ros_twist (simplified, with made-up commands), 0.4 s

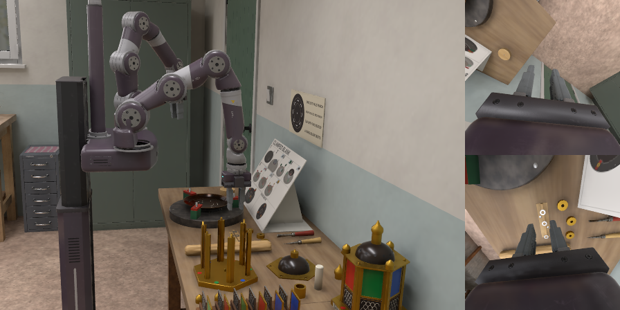R 405 -236 927, 0 -1 -100, 100 4 0, 30. L 269 364 1158, 8 5 -100, -48 87 1, 34. Base. Camera 23 -1826 1470, 22 95 -22, 98 -22 3

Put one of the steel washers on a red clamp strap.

right_twist: {linear: {x: 0.002, y: 0.000, z: 0.003}, angular: {x: 0.00, y: -0.02, z: -0.09}}
right_gripper: {position: 0.030}
left_twist: {linear: {x: 0.000, y: 0.000, z: 0.000}, angular: {x: 0.00, y: 0.00, z: 0.00}}
left_gripper: {position: 0.034}
cmd_vel: {linear: {x: 0.000, y: 0.000}, angular: {z: 0.000}}
